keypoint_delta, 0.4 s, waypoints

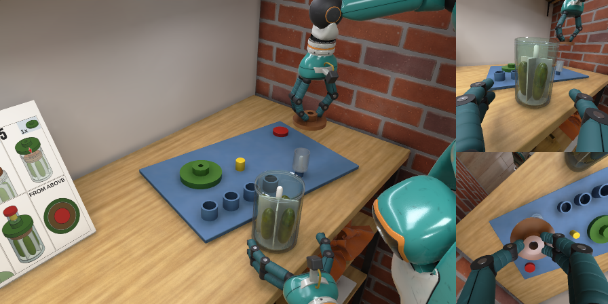R 210 421 872, 0 100 0, -96 0 -27, 24, tips 0 -20 145, 12 21 146, -12 21 146. L 123 547 554, -22 2 98, 98 -1 22, 122, tips 0 70 145, 12 -69 147, -12 -69 147. Base. Camera 609, 1 53 85, 100 -2 0

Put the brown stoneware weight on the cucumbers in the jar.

R426484378485500498516500499t500516494i500487496m500488496 L500500500495500499504500501i500500500m500500500 B500500500
